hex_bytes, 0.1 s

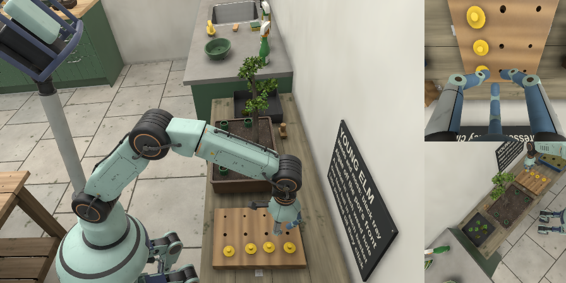R 120 802 451, 0 100 0, 54 0 84, 22, tips 0 -19 146, 16 10 147, -17 9 147. Base. Camera 911, -8 68 73, 99 12 0

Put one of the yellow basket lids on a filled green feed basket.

7807C4819800800800D87800800800800800800800800800800800800
